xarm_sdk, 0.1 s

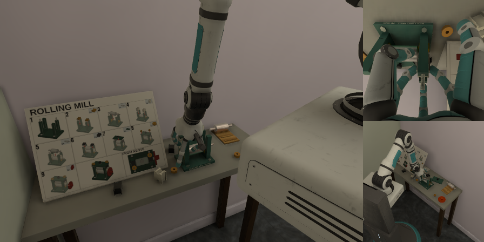R 579 -50 904, 40 -13 -91, 87 38 33, 67, tips 0 -42 147, 94 -30 142, 12 15 147, -37 51 147, -18 -7 148. Base. Camera 45 405 1364, 68 -57 -46, -64 -77 0
arm.set_servo_cartesian([578.7, -49.7, 904.1, 160.3, 15.3, 108.4])
arm.set_gripper_position(360)
arm.move_thumb(0.0, -42.4, 146.7)
arm.move_index(93.9, -30.3, 141.9)
arm.move_middle(12.0, 14.7, 147.1)
arm.move_ring(-37.2, 50.8, 147.1)
arm.move_little(-17.7, -7.2, 147.6)
base.move(0.0, 0.0, 0.0)

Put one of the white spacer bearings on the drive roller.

arm.set_servo_cartesian([578.7, -49.4, 891.8, 160.2, 15.3, 108.4])
arm.set_gripper_position(282)
arm.move_thumb(0.0, -42.5, 146.7)
arm.move_index(94.0, -30.2, 141.9)
arm.move_middle(3.7, 7.5, 141.7)
arm.move_ring(-37.4, 51.1, 147.1)
arm.move_little(-8.9, -1.8, 142.8)
base.move(-0.1, -0.1, 0.0)
